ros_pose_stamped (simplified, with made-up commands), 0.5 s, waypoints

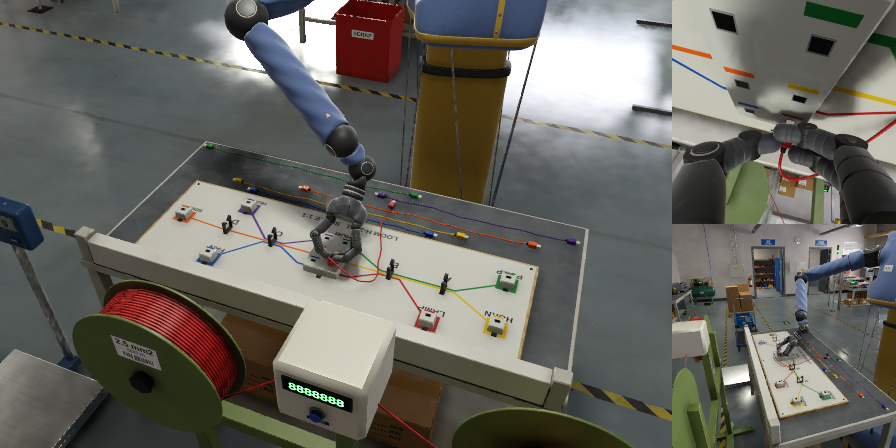R 815 -373 69, 68 -24 -69, 17 97 -18, 0, tips 0 -14 161, 15 -3 156, -15 16 162. Base. Camera 1975 -198 1184, -76 -10 -64, -13 99 0
pose: {position: {x: 0.8153, y: -0.3733, z: 0.0695}, orientation: {x: 0.045, y: 0.918, z: -0.114, w: 0.377}}
gripper: {position: 0.0000}
thumb: {thumb_x: 0.0000, thumb_y: -0.0138, thumb_z: 0.1609}
index: {index_x: 0.0152, index_y: -0.0027, index_z: 0.1561}
middle: {middle_x: -0.0152, middle_y: 0.0159, middle_z: 0.1620}
base: {forward: 0.0000, left: 0.0000, turn_left: 0.000}

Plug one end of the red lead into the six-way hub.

pose: {position: {x: 0.8125, y: -0.3676, z: 0.0672}, orientation: {x: -0.014, y: 0.897, z: -0.133, w: 0.420}}
thumb: {thumb_x: 0.0000, thumb_y: 0.0060, thumb_z: 0.1470}
index: {index_x: 0.0152, index_y: -0.0091, index_z: 0.1512}
middle: {middle_x: -0.0152, middle_y: -0.0098, middle_z: 0.1454}
base: {forward: 0.0000, left: -0.0001, turn_left: -0.001}
